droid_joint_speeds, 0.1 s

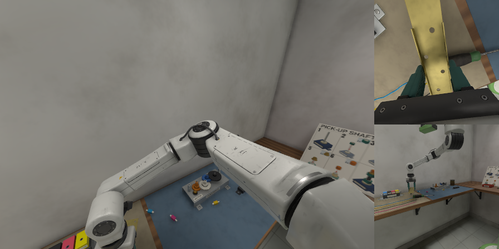R joints 40 88 -114 96 -96 66 103, 777 56 981, 1 0 -100, -71 -70 -1, 49. Torso joints 571. Base. Camera 493 117 1531, 51 -78 -37, -84 -55 0

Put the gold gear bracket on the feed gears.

[0.54, 0.14, -0.11, 0.15, 0.08, -0.10, -1.43, 0.58, 0.000, 0.000, 0.000, 0.00]
